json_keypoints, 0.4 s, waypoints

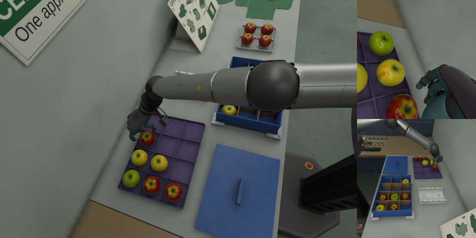R 774 143 81, 1 1 -100, 70 71 2, 46, tips 15 5 125, 15 88 126, 6 44 74, -10 40 66, -21 39 60. Base. Camera 451 376 770, 27 -42 -87, -94 -33 -13
{"arm": {"points": [772.3, 142.0, 201.5, 750.6, 119.4, 81.0, 797.1, 166.7, 82.0], "thumb": [14.9, 4.6, 124.7], "index": [14.9, 88.3, 125.8], "middle": [6.1, 43.7, 74.2], "ring": [-9.9, 40.4, 65.7], "little": [-21.4, 38.9, 59.7]}, "base": [0.0, 0.0, 0.000]}

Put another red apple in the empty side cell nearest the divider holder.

{"arm": {"points": [772.6, 139.8, 201.5, 750.8, 117.2, 81.0, 797.5, 164.7, 82.1], "index": [14.8, 88.7, 125.9], "middle": [6.1, 43.7, 73.6], "ring": [-9.9, 40.1, 65.9], "little": [-21.4, 38.8, 59.6]}}
